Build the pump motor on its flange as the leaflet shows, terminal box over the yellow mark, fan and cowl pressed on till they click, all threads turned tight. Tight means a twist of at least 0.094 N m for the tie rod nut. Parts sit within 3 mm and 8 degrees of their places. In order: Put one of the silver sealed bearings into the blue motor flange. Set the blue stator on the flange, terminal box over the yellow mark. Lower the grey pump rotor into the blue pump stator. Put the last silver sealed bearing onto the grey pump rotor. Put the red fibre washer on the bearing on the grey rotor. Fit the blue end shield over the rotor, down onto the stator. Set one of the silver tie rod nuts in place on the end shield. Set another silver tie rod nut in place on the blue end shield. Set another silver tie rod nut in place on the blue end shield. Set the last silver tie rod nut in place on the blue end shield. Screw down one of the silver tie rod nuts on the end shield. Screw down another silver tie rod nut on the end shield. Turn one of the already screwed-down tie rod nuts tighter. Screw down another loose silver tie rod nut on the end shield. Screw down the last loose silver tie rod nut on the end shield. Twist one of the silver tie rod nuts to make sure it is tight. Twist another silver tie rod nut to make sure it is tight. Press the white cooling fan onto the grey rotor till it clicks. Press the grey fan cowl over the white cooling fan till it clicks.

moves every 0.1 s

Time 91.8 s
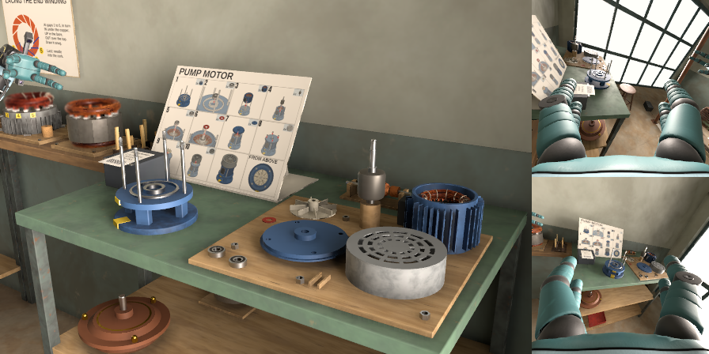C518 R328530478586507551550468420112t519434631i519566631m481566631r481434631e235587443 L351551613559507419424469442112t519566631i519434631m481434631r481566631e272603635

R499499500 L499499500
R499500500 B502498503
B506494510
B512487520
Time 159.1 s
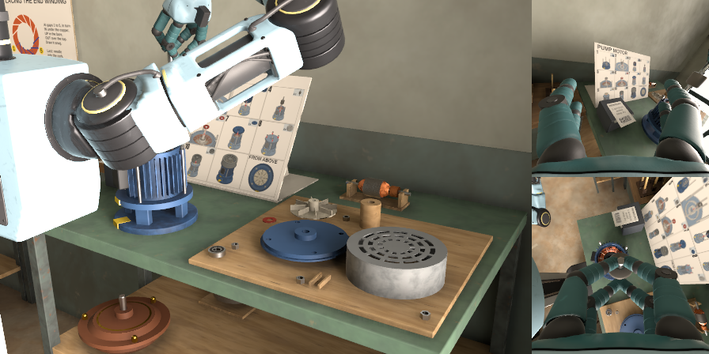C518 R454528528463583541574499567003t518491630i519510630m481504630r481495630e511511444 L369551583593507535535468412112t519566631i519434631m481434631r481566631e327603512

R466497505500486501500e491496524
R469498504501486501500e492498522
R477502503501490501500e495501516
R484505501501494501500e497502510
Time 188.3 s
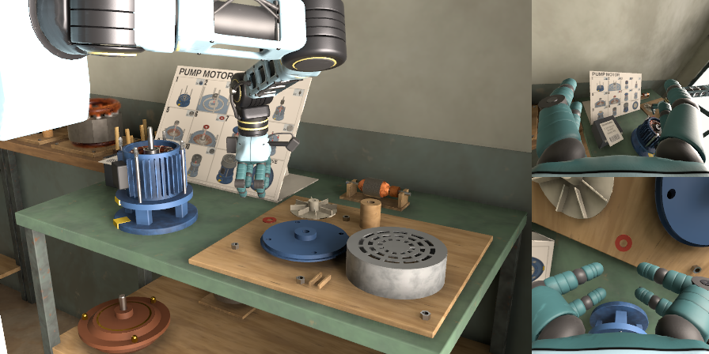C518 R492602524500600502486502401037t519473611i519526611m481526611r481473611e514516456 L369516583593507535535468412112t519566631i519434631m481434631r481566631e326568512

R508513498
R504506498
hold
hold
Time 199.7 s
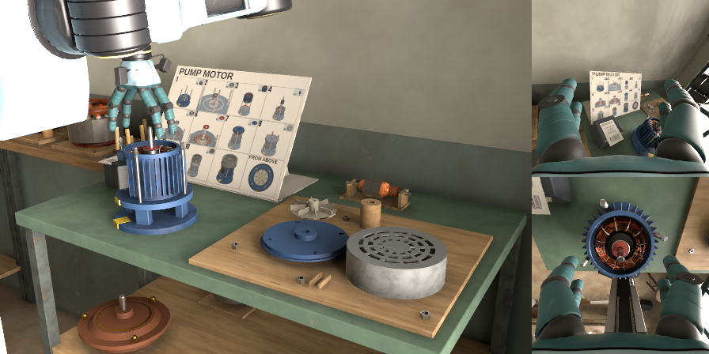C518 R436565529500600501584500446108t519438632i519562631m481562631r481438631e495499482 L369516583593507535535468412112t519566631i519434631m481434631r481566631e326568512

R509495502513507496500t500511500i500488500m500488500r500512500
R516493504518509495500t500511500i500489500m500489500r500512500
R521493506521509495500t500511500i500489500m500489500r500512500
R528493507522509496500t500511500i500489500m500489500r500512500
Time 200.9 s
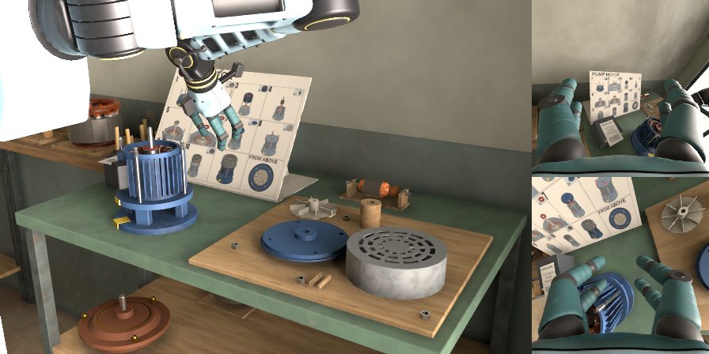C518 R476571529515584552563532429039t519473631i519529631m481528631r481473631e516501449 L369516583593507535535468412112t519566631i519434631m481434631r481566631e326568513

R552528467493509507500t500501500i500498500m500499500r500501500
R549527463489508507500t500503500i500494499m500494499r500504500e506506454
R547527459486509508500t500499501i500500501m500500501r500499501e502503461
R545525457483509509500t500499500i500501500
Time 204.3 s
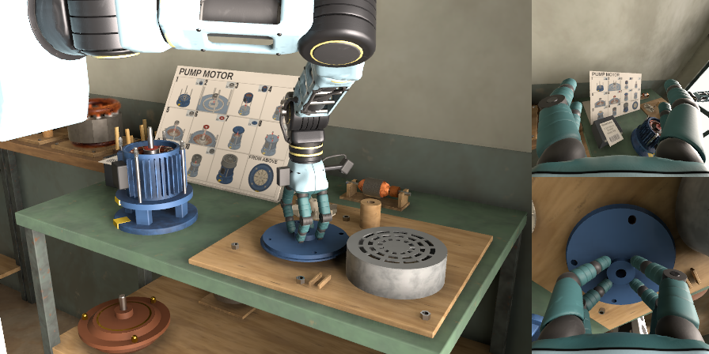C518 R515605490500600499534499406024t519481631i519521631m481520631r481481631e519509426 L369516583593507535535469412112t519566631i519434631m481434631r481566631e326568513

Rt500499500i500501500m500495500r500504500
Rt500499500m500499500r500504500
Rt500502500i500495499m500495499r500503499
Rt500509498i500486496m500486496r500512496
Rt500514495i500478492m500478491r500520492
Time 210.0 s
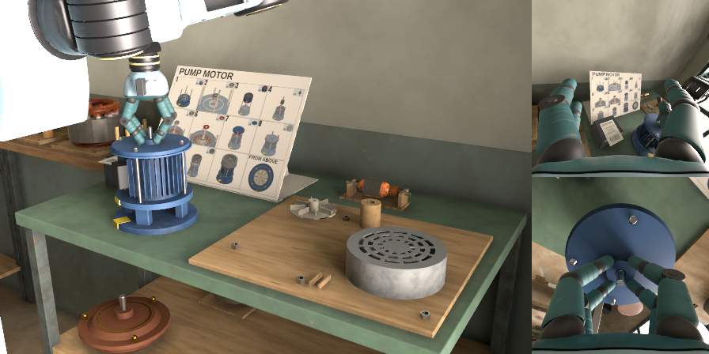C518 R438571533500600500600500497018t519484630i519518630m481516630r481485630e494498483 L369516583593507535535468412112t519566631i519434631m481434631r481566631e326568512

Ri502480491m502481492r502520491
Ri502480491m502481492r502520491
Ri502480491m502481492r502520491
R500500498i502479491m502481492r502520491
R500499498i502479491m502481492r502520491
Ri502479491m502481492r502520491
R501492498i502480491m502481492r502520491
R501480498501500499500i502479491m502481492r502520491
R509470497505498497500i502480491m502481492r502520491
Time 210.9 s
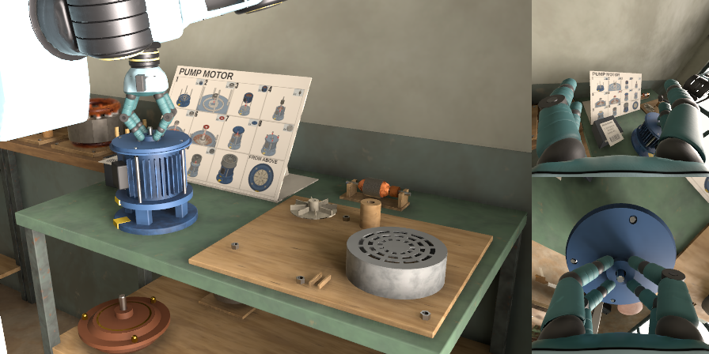C518 R438568533500600500600500497018t519484630i519518630m481516630r481485630e494497483 L369516583593507535535468412112t519566631i519434631m481434631r481566631e326568512

R523468495511496494500i502480491m502481492r502520491
R541477494516494492500i502480491m502482492r502520490
R559492492519494491500i502486495m502488495r502520491e534487457
R574507490519494491500i500497500m500495498r500520492e538496449
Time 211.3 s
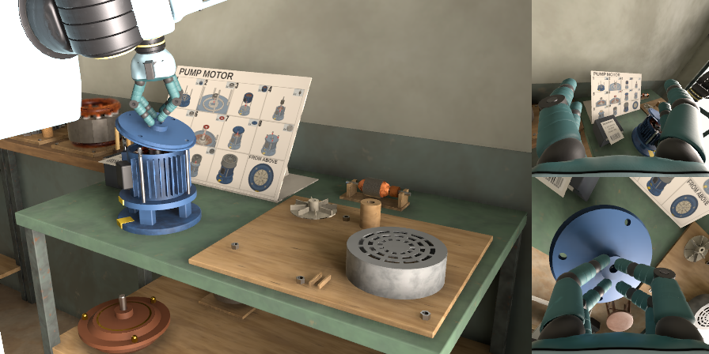C518 R445560532506598517600493503005t521479631i519501623m481501624r481479631e501491474 L366516583593506535535468412112t519566631i519434631m481434631r481566631e326568512

R583517489518495491500e536503446
R585525487515495491500t497519493r500526489
R583531487513496490500
R575532485512496490500t496524492i500498499m500498499r500515493
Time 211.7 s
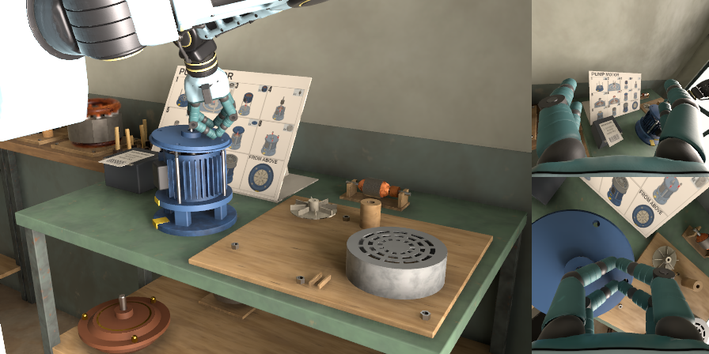C518 R477568528513591539598483507000t519490627i519502625m481503625r481492627e514493453 L371516583594507535535469412112t519566631i519434631m481434631r481566631e327568512

R562530484512496490500t499494504i500515507m500513506r500492504
R553528483511495491500t500493504
R537520487507496493500
hold
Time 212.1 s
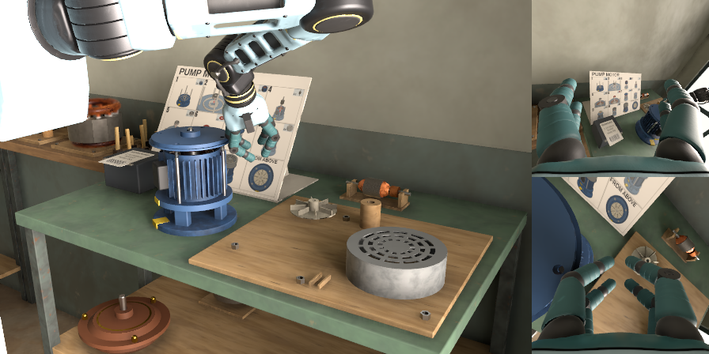C518 R493576524519584550596473510014t519484631i519515631m481514631r481485631e519501436 L369516583593507535535469412112t519566631i519434631m481434631r481566631e326568512

R508505497i500502500
hold
Rm500501500
hold
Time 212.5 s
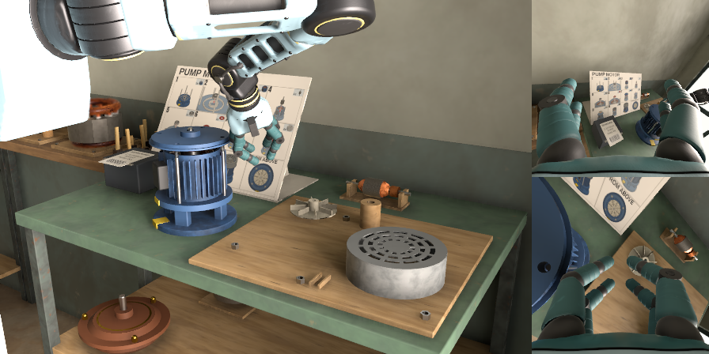C518 R494577524519584550596472510016t519484631i519516631m481516631r481484631e519501435 L370516583593507535535469412112t519566631i519434631m481434631r481566631e326568513

Rt500502500i500498500m500498500r500503500
R501500499497501504500t500505500i500495500m500495500r500506500
R502500499493502510500
R503500498490503516500t500505500i500495500m500495500r500506500
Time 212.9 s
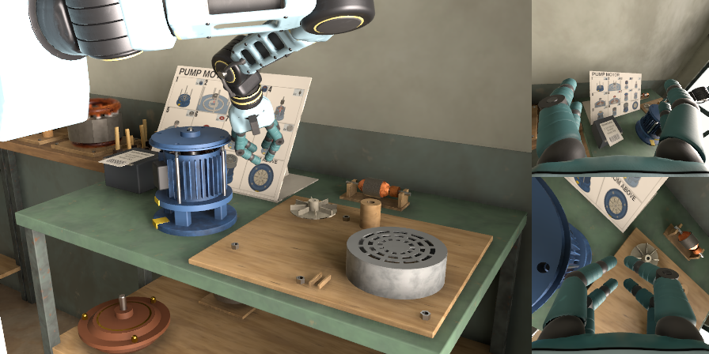C518 R495577524514588546597479510007t519489631i519512631m481512631r481489631e519501435 L369516583593507535535469412112t519566631i519434631m481434631r481566631e326568512

R504500497490503518500t500505500i500495500m500495500r500506500
R504501496490503519500t500505500i500495500m500495500r500506500
R505502495490503519500t500505500i500495500m500495500
R504504494490503520500t500501500i500499500m500499500r500502499
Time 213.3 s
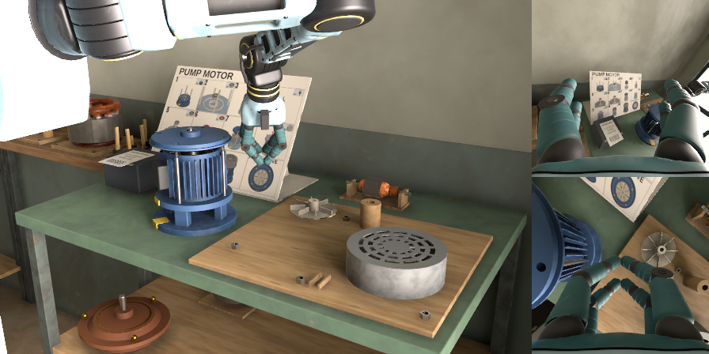C518 R496578522495594534600503507000t519494631i519508631m481508632r481494632e519500434 L369516583593507535535469412112t519566631i519434631m481434631r481566631e326568512

R503507494491504520500t500505498i500492497m500492497r500509496
R502509494492504520500i500493497
R500512495492503520500t500509496i500487494m500486494r500514494
R498515496492503520500t500504499i500495498m500494498r500506498
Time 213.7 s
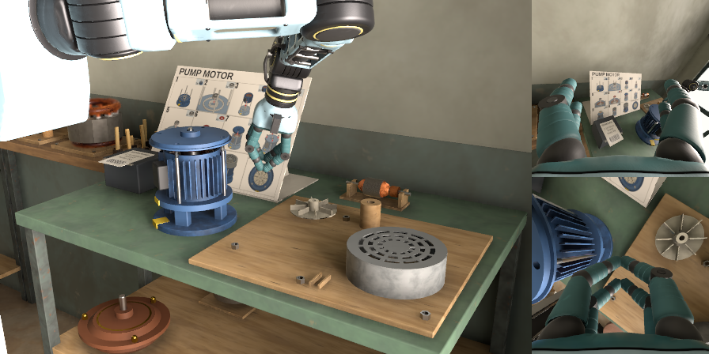C518 R496582520474593525596527501000t519495631i519507631m481507631r481495631e519503435 L369516583593507535535469412112t519566631i519434631m481434631r481566631e326568512

R496517498493503520500t500503499
R495520500494504521500
R493522501494503521500r500506497
R491524503495504521500
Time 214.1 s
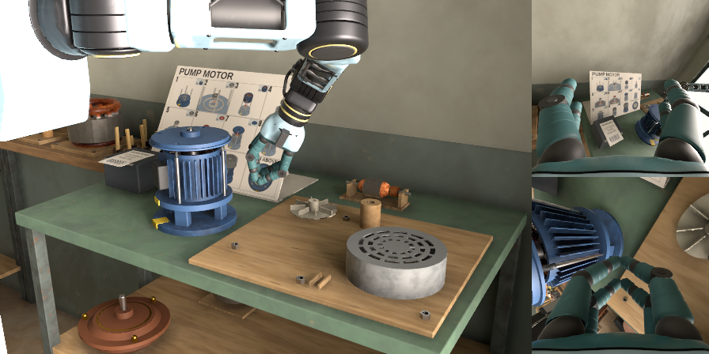C518 R494589521452586519586550494000t519495631i519507631m481507632r481495632e519509439 L369516583593507535535469412112t519566631i519434631m481434631r481566631e326568512

R489526504495503520500t500503498i500495498m500495497
R489526506496504521500r500505497
R489526507496504521500
R490525506497504518500i500496498
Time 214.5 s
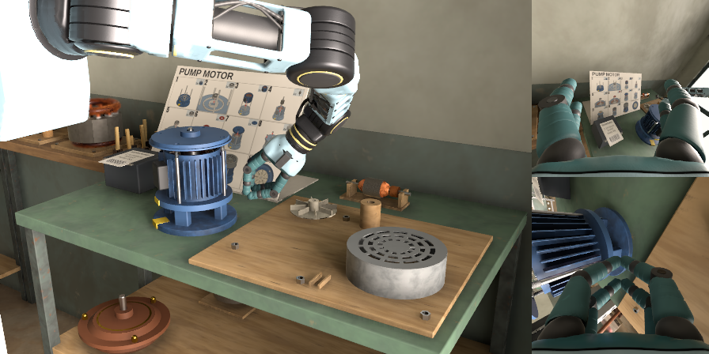C518 R490598523432572517571570487000t519494631i519507631m481507631r481495631e516520446 L369516583593507535535469412112t519566631i519434631m481434631r481566631e326568512

R492524505498503514500t500502499
R491517504500502509500e491516515
R488509503e495507509
R486502502m500496498r500504498
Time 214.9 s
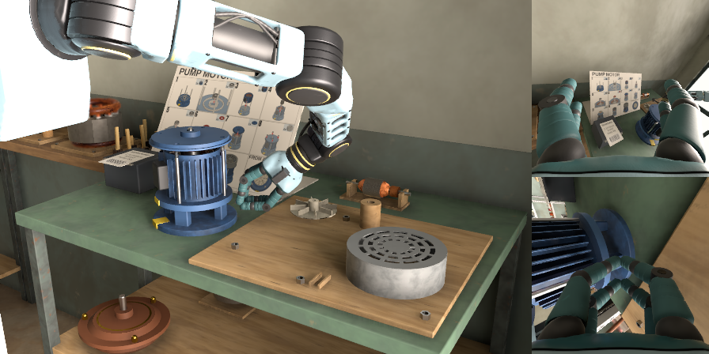C518 R487603525425564518562577485000t519494631i519507631m481507631r481495631e513526452 L370516583593507535535469412112t519566631i519434631m481434631r481566631e326568512

R485500502
R485499502
R485499503
R485499503
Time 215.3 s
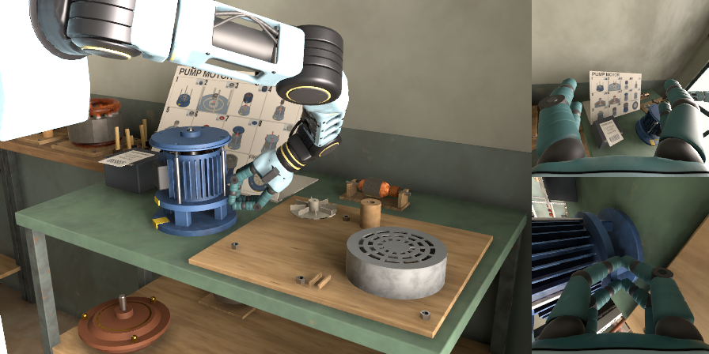C518 R482603526426564518563577485000t519496630i519508631m481508631r481496630e513526452 L370516583593507535535469412112t519566631i519434631m481434631r481566631e326568512

R482500503t500504498i500490495m500490495r500508496
R478500504t500509496i500481490m500481490r500515492
R475501504t500510495i500476487m500475487r500518490
R472501505
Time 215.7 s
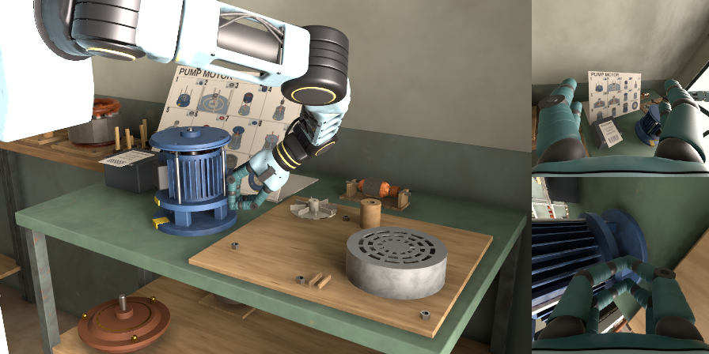C518 R480602526426564519563577485000t519502626i519511632m481511632r481503626e513526451 L371515582593507535535469412112t519566631i519434631m481434631r481566631e327568512

R469502505499498500500
R467502505i500473486m500472485r500511495
R468502505
R469502504t500505498m500471485r500512494
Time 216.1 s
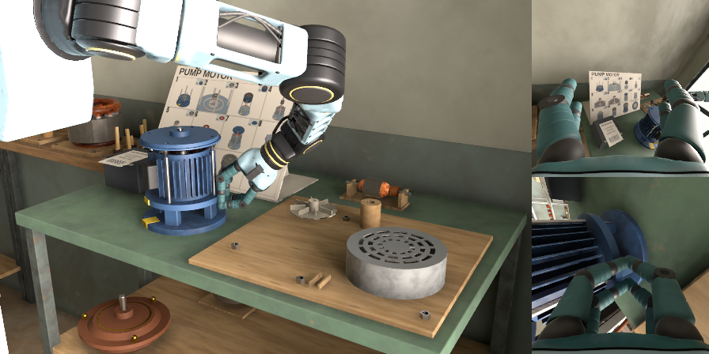C518 R474602528426565518563576485000t519503626i519511632m481512633r481505625e513526453 L370516583593507535535469412112t519566631i519434631m481434631r481566631e326568512

R471502504
R471502504
R471502504
R474502503
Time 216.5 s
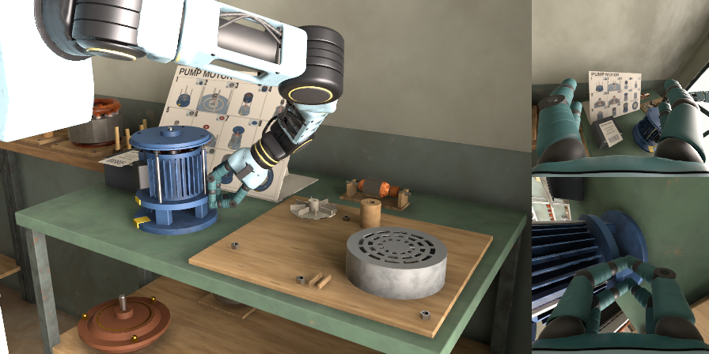C518 R469602529426565518563576485000t519503626i519511632m481512633r481505625e512526454 L371515583593507535536469412112t519566631i519434631m481434631r481566631e326568512

hold
hold
hold
R482502500
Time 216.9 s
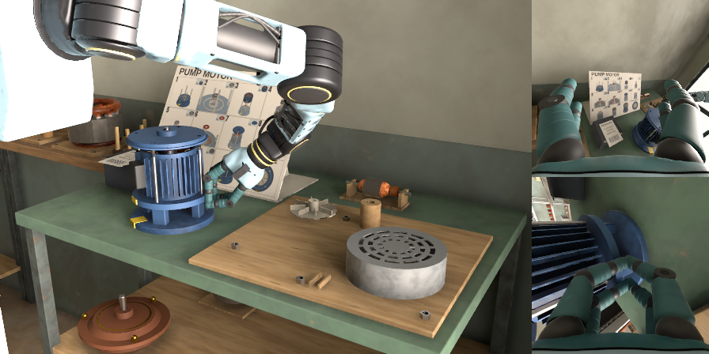C518 R468602529426565518563576485000t519503626i519511632m481512633r481505625e512526454 L370516583593507535535469412112t519566631i519434631m481434631r481566631e326568512

R479502501
R476502501
R473502501i500472486
R473502501
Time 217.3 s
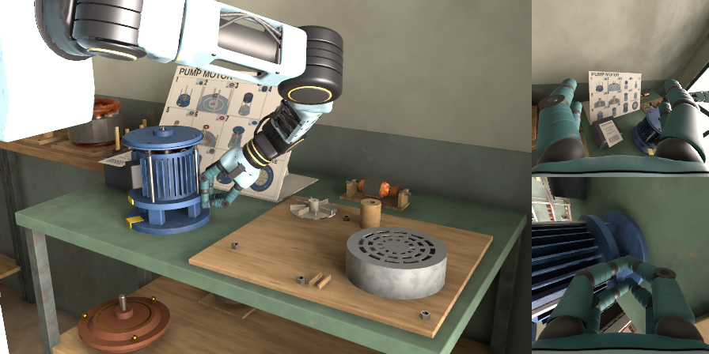C518 R465602530426565518563576485000t519503626i519512632m481513633r481506625e512526455 L370516583593507535535469412112t519566631i519434631m481434631r481566631e326568512

R474502501
hold
R485502499
R496502497
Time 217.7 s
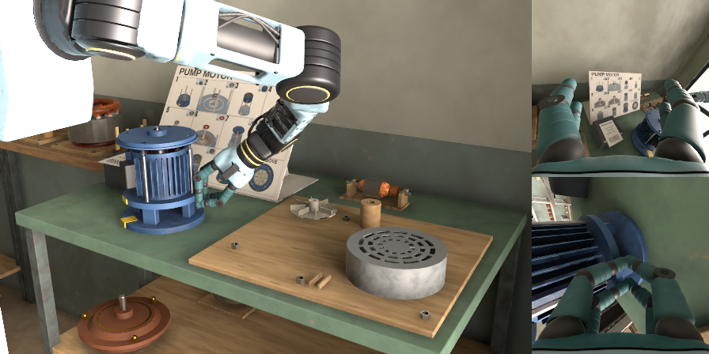C518 R463602530426565518563576485000t519503626i519511632m481513633r481505625e511526456 L370516583593507535536469412112t519566631i519434631m481434631r481566631e326568512

R508502494
R519502492
R528501491e502500495
R525500493t500509495e502498497
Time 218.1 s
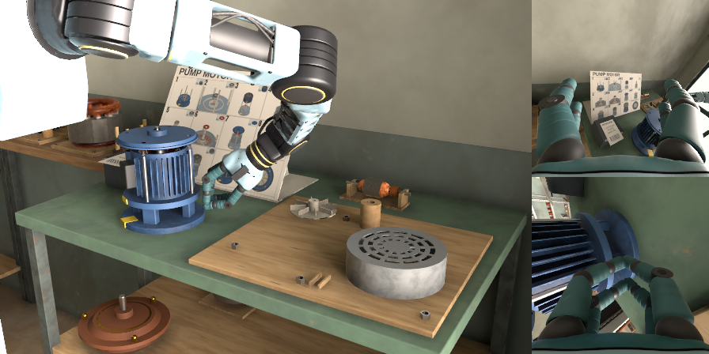C518 R467603528426565517563576486000t519499628i519509632m481512633r481504626e512527454 L368516583593507535535468412112t519566631i519434631m481434631r481566631e326568512

Rt500510495i500475486
hold
hold
hold
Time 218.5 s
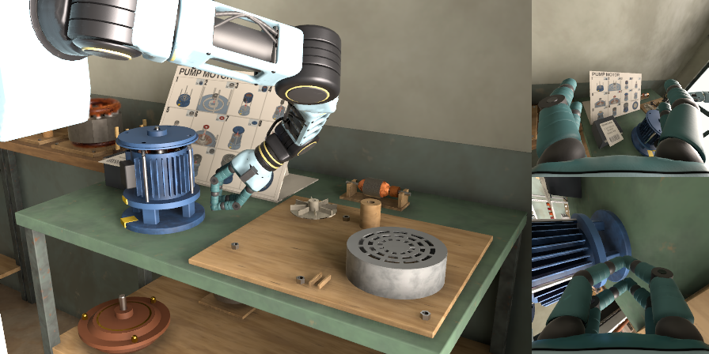C518 R471603528425564517563577485000t519499628i519509632m481512633r481504626e512526453 L369516583593507535535468412112t519566631i519434631m481434631r481566631e326568513

Rt500504498i500484492m500480490r500505498
Rt500498501i500494497m500490496r500496502
R500494499500500498500t500495502i500496498m500493497r500493503
R500484499499499494500t500487502i500506499m500503498r500484503
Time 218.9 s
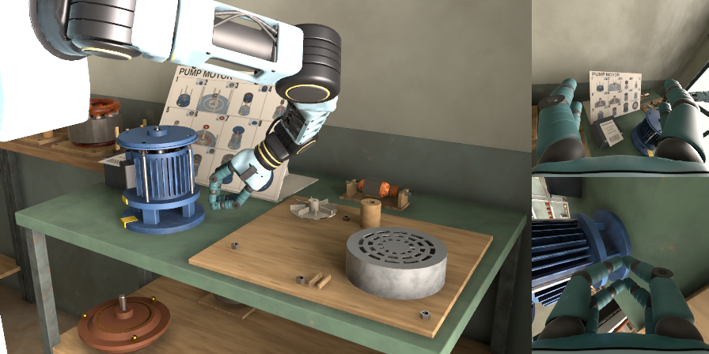C518 R471602527426565517564576486000t519495630i519509632m481510633r481497629e512526453 L370516583593507535535469412112t519566631i519434631m481434631r481566631e326568513

R501468499498498490500t500479502i500516500m500514499r500476503
R501454499497498486500t500480501i500519500m500518500r500477501
R500444499496497483500i500513500m500513500
R498438500496497482500e503448502 Le500499501
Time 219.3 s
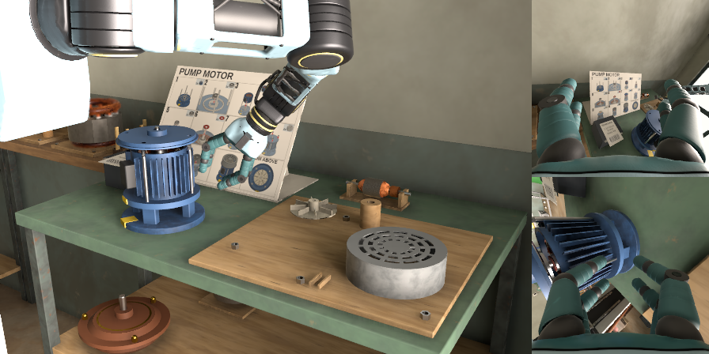C518 R472587527438577513576563485036t519474631i519526632m481526632r481474631e516514451 L369516583593507535535469412112t519566631i519434631m481434631r481566631e326568512

R493437501496496481500m500502499r500497500e498448508
R486439503496496480500e493447511
R477444504496496479500t500501500r500500501
R469450506496496479500i500499500m500499500r500501501
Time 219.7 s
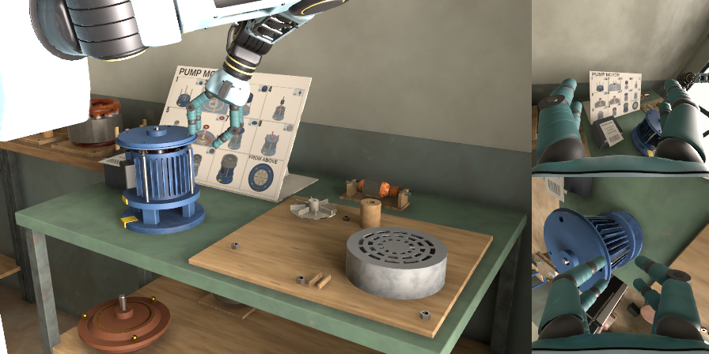C518 R467567529458590508589543486037t519473631i519527632m481527631r481473631e514496454 L370516583593507535535469412112t519566631i519434631m481434631r481566631e326568512

R461460507496496479500m500499500r500501500
R455469508496496479500
R453479509497496479500
R453486509498496479500e452468543
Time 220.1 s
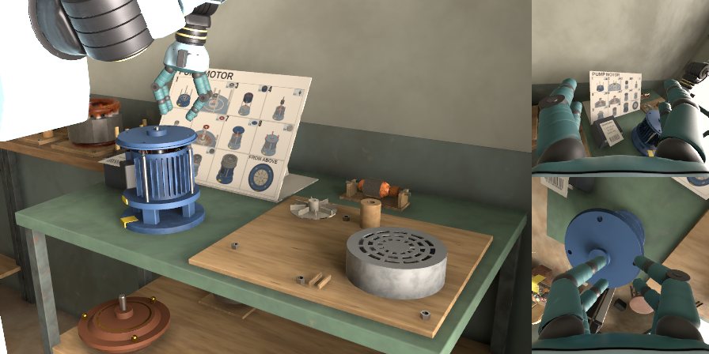C518 R452557532482598502598518489036t519474631i519526632m481526631r481474631e503482467 L369516583593507535535468412112t519566631i519434631m481434631r481566631e326568512

R459493508499497481500
R468499505499498485500
R479502502499498490500
hold
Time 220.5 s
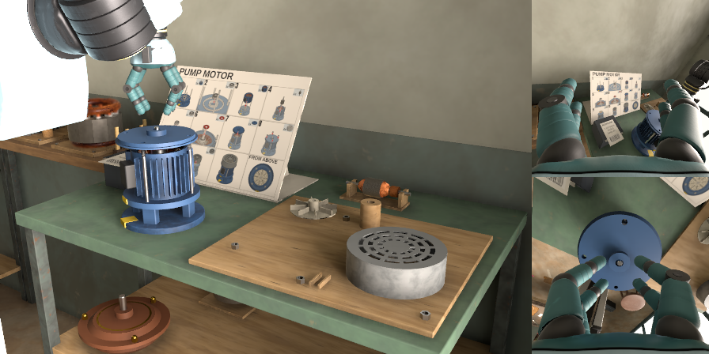C518 R442556534499600500600501492036t519474631i519526632m481526631r481474631e489475478 L369516583593507535535468412112t519566631i519434631m481434631r481566631e326568512

R498501499
hold
hold
hold
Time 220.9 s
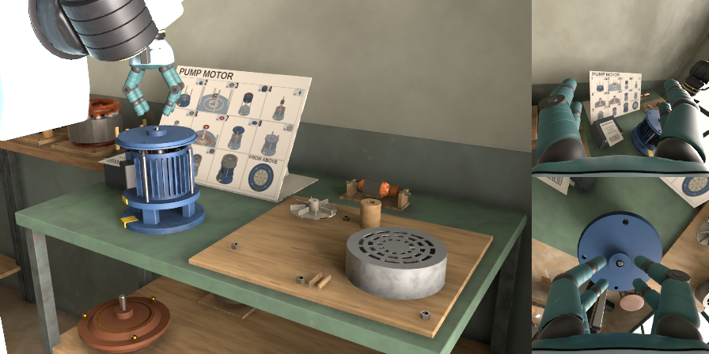C518 R442557534500600500600500492036t519474631i519526632m481526631r481474631e488475479 L369516583593507535535469412112t519566631i519434631m481434631r481566631e326568512

R499506498
R499514497
R500521496
R500523496
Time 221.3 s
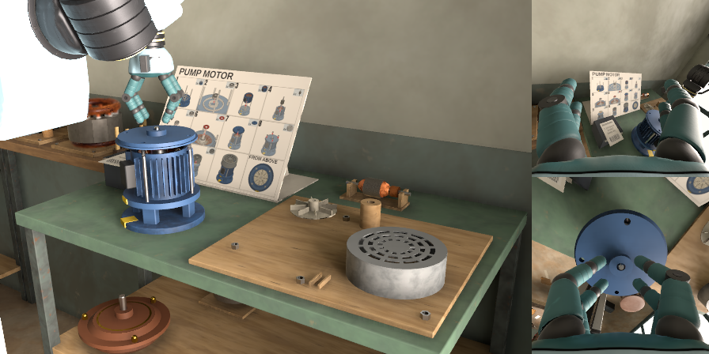C518 R441561533500600500600500492036t519474631i519526632m481526631r481474631e488476480 L369516583593507535535468412112t519566631i519434631m481434631r481566631e326568512

R500521497
R500517497
R500511498
hold
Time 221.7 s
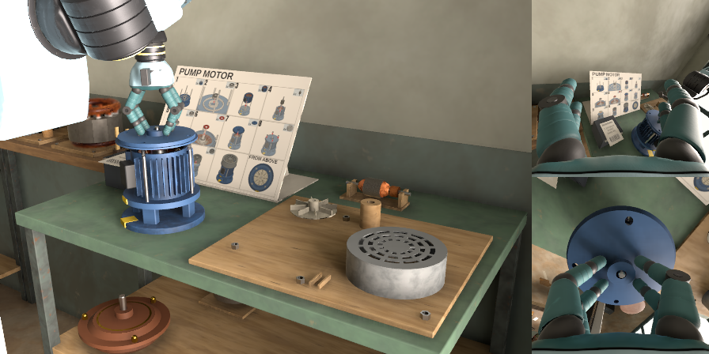C518 R441567533500600500600500492036t519474631i519526631m481526631r481474631e488479481 L369516583593507535535469412112t519566631i519434631m481434631r481566631e326568512

hold
hold
Rt500505500i500494500m500494500r500505500
hold
Rt500505500
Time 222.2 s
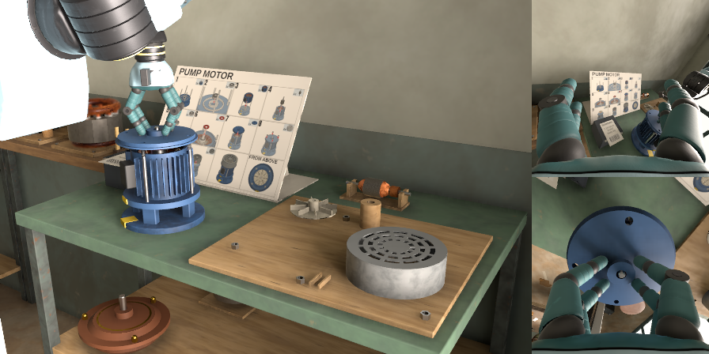C518 R441567533500600500600500492031t519477631i519524631m481523631r481477631e488479481 L369516583593507535535468412112t519566631i519434631m481434631r481566631e326568512

Rt500505500i500494500m500494500r500505500
Rt500505500i500494500m500499500r500505500
Rt500505500i500494500r500505500
Rt500505500i500494500r500499500
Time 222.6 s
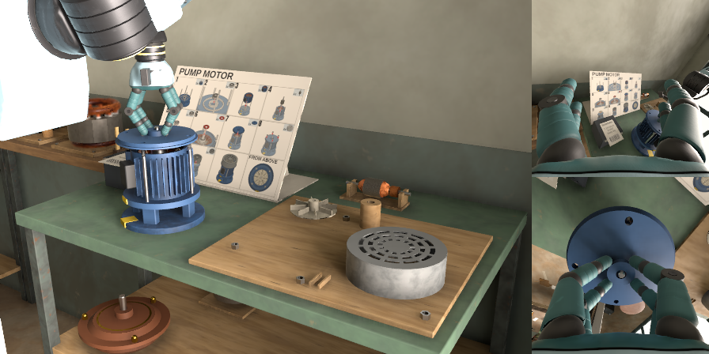C518 R441567533500600500600500492021t519482631i519519632m481522632r481480631e488479481 L369516583593507535535468412112t519566631i519434631m481434631r481566631e326568512

Rt500505500i500499500r500499500
Rt500501499i500497499m500497499r500502499
Rt500506497i500488495m500488496r500512496
Rt500511495i500479492m500480493r500520493
Rt500514494i500476490m500476490r500523491
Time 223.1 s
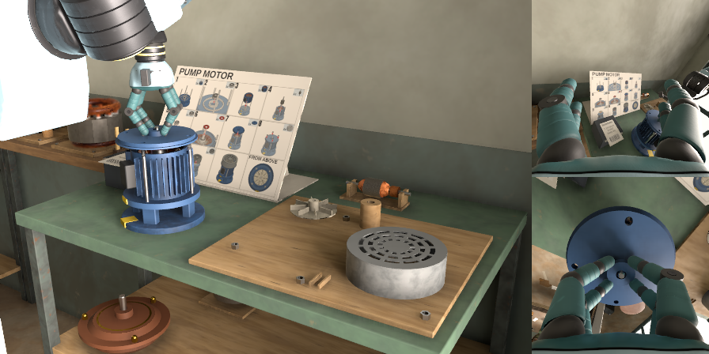C518 R441567533500600500600500492016t519485630i519517631m481521631r481482630e487479481 L369516583593507535535468412112t519566631i519434631m481434631r481566631e326568512

hold
Rr500522491
Rm500478491
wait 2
R500499498
R500497498
R500497498500502500500
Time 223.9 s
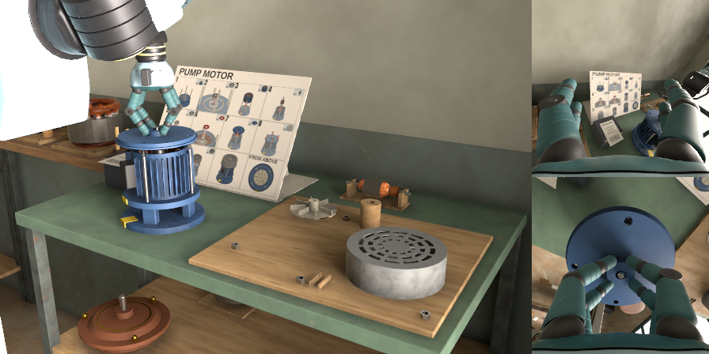C518 R442567533500600500600500492011t520488629i519515630m481519630r481482630e488479481 L369516583593507535535468412112t519566631i519434631m481434631r481566631e326568512

R500497498501504500500
R500497498501505500500
R500497498500505500500
R500497498500504500500
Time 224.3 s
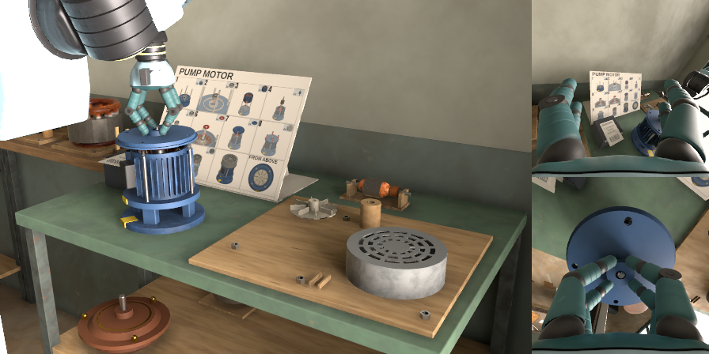C518 R442567533500600500599500487011t520488629i519515630m481519630r481482631e488479481 L369516583593507535535468412112t519566631i519434631m481434631r481566631e326568512

hold
hold
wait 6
R501498499500499501500
R502498500499498501500
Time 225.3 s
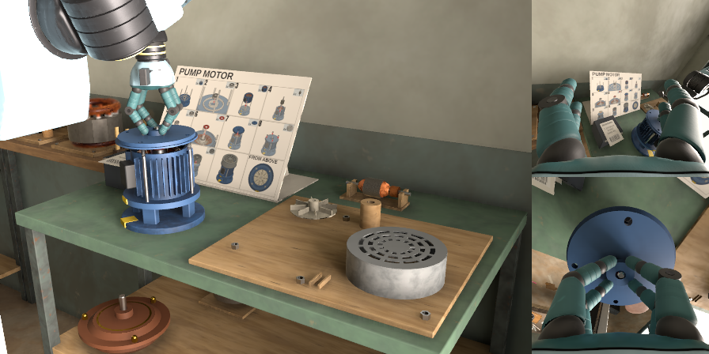C518 R442566533500600500599500485010t520488629i519514630m481519630r481481631e488479481 L369516583593507535535468412112t519566631i519434631m481434631r481566631e326568512

hold
hold
R501501499500499500500
R500505499
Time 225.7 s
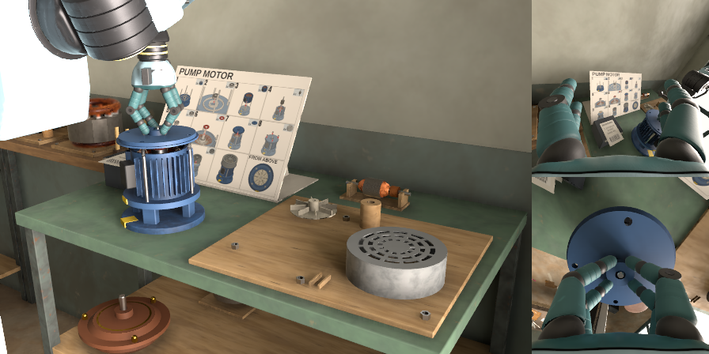C518 R442567534499600499599501487010t520488629i519514630m481519630r481481631e488479481 L369516583593507535535468412112t519566631i519434631m481434631r481566631e326568512

R500508499
R500509498
R500508498
R500507498
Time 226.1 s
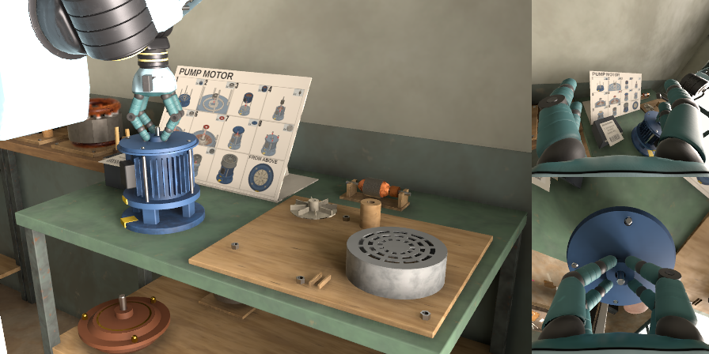C518 R442570534499600499599501488010t520488629i519514630m481519630r481481631e488481482 L369516583593507535535468412112t519566631i519434631m481434631r481566631e326568512

R500504498
hold
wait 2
Rt499508497i500483492m500481492r500520492
R500500498t499499500i500494497m500491497r500510497
